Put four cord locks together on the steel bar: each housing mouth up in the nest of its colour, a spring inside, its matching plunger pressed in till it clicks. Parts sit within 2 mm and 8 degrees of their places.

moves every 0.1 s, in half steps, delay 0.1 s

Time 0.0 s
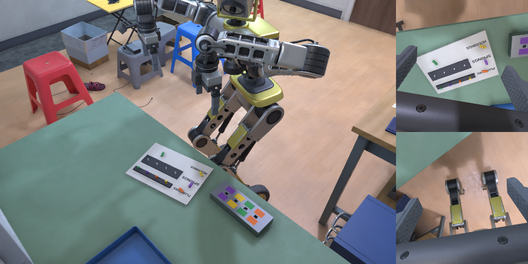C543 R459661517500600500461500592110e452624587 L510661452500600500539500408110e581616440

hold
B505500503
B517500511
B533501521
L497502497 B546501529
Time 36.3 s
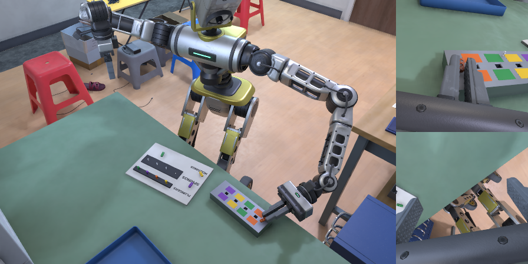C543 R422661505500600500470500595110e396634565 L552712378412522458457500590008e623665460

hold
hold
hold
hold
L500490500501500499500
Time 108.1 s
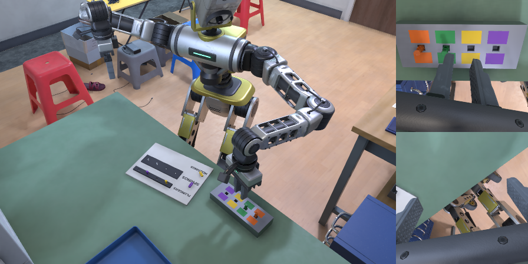C543 R422661505500600500470500595110e396634566 L535703395501600497453503588022e594658436

L476494529496538496500
L476496529496538496500
L473498530498538496500
L473500530498538496500
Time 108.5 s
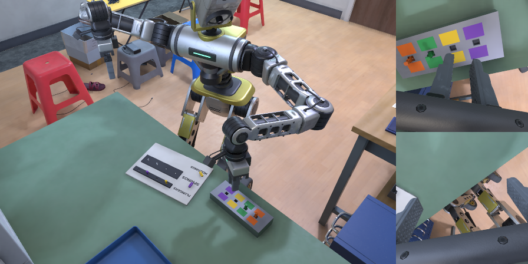C543 R422661505500600500470500595110e396634566 L530701401503600493480508598022e593658435

L473500530497538494500e488494495
L476500529497538494500e488494495
L473500530497538494500e484496494
L473502530498538493500
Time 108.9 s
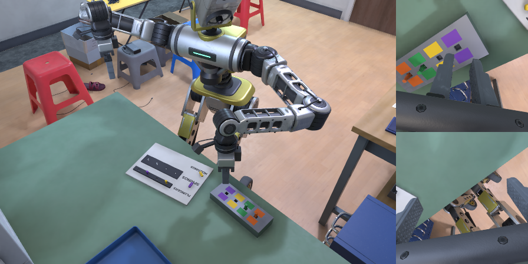C543 R422661505500600500470500595110e396634566 L524701407504599489508510599022e590657434

L473504530498536493500
L476506529498536493500
L476506529498538493500
L476508529498538493500
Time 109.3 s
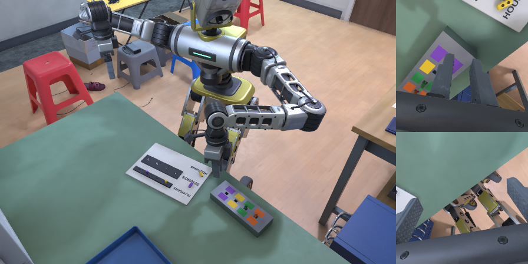C543 R422661505500600500470500595110e396634566 L519702414506599486536511593022e586657432

L474508528497538492500
L474510528497538492500
L474512528500536492500
L476516529500536492500
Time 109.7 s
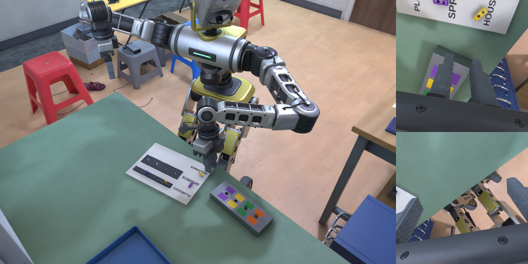C543 R422661505500600500470500595110e396634566 L513704420507598482561510579022e581657431

L477518528498538490500
L477520525498538490500
L480522522500536492500
L483526519500534492500
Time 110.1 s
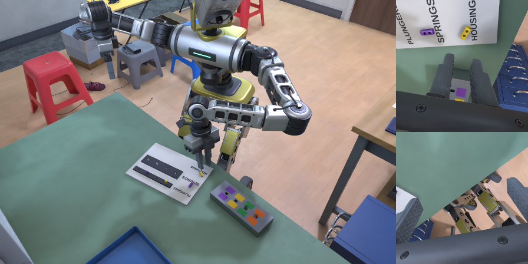C543 R422661505500600500470500595110e396634566 L508707426509597479581505559022e575659430

L487528518500530492500
L491528510500522494500
L495526506500512497500
L499516501
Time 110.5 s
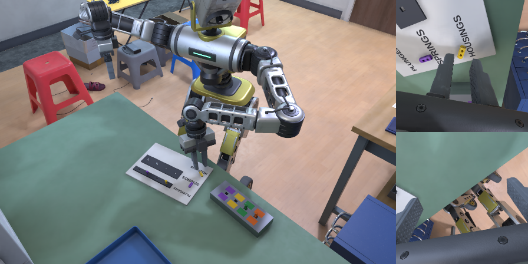C543 R422661505500600500470500595110e396634566 L505713429510597477592500540022e571661430

hold
L500500500500500500500
hold
L500502500
L500512500
L500522500
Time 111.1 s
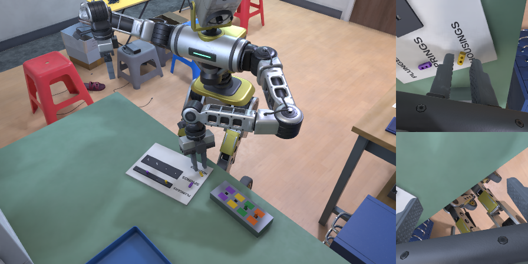C543 R422661505500600500470500595110e396634566 L505715430510597476593500538022e571662430

L500524500
L500520500
hold
hold
